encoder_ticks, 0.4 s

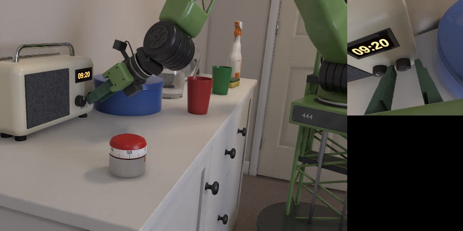R joints 17 43 111 77 -41 -28, 838 -394 51, 26 -75 -61, -96 -28 -7, 37. Torso joints 532. Camera 1392 287 255, -76 -59 -26, -62 78 6
2237,2532,3313,2925,1578,1729,37,532

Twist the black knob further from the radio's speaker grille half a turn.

2207,2541,3268,3101,1496,1455,37,532
